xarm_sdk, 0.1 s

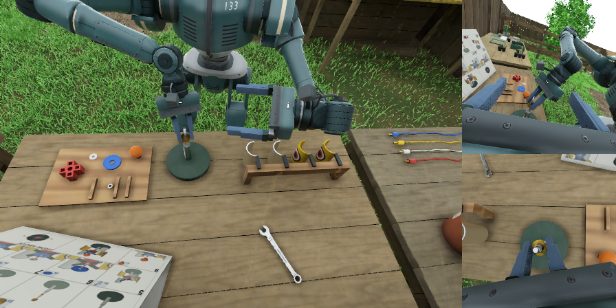R 456 -24 950, 42 21 -88, 44 -90 0, 24. L 486 112 1116, -9 -99 -15, -99 7 9, 110. Base. Camera 833 96 1462, -55 3 -84, -9 99 10
right.set_servo_cartesian([455.8, -23.9, 949.5, 180.0, -28.0, 26.3])
right.set_gripper_position(187)
left.set_servo_cartesian([485.8, 112.5, 1116.5, 148.0, -80.0, -62.6])
left.set_gripper_position(850)
base.move(0.0, 0.0, 0.0)

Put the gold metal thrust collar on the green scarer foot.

right.set_servo_cartesian([456.3, -24.7, 943.4, 179.8, -28.0, 26.3])
right.set_gripper_position(0)
left.set_servo_cartesian([485.9, 112.3, 1116.4, 148.0, -80.0, -62.6])
